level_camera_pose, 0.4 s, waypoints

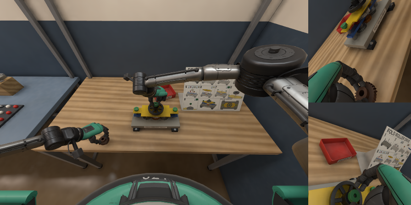R 10 419 374, 1 100 0, 66 0 75, 29, tips 15 24 124, 24 68 126, 7 68 126, -10 43 56, -22 41 51. L -276 543 221, 0 100 0, -59 0 -81, 20, tips 14 -28 124, 23 -63 125, 6 -63 126, -10 -43 56, -22 -41 51. Base. Head 0 47. Camera 605, 0 75 66, 100 0 0
R502605344501600500566500575029t500500500i500500500m500500500r500500500l500500500 L431636305500600500441500419020t500500500i500500500m500500500r500500500l500500500 B500500500 E500500

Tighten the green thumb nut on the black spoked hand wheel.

R503605343501600500487500599035t500497500i500503500m500504499r500497508l501497507 L431635305500600500441500419005t500486496i499506499m500508496 E500499
